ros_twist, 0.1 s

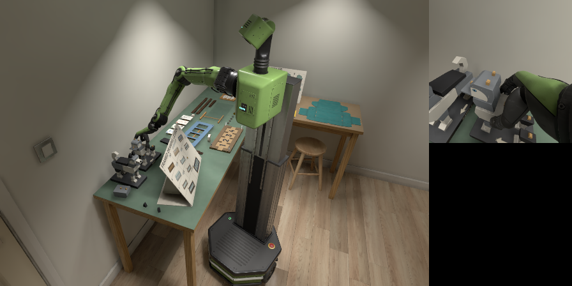R 321 -607 137, 36 13 -92, 33 -94 -1, 50, tips 15 13 124, 23 78 126, 6 78 126, -10 43 56. Base. Camera 1035 558 1072, -64 -52 -57, -64 76 2

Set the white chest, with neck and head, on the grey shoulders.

twist: {linear: {x: -0.014, y: -0.020, z: 0.014}, angular: {x: -0.01, y: 0.14, z: -0.09}}
gripper: {position: 0.036}
thumb: {thumb_x: 0.000, thumb_y: 0.000, thumb_z: 0.000}
index: {index_x: 0.000, index_y: 0.000, index_z: 0.000}
middle: {middle_x: 0.000, middle_y: 0.000, middle_z: 0.000}
ring: {ring_x: 0.000, ring_y: 0.000, ring_z: 0.000}
cmd_vel: {linear: {x: 0.000, y: 0.000}, angular: {z: 0.00}}
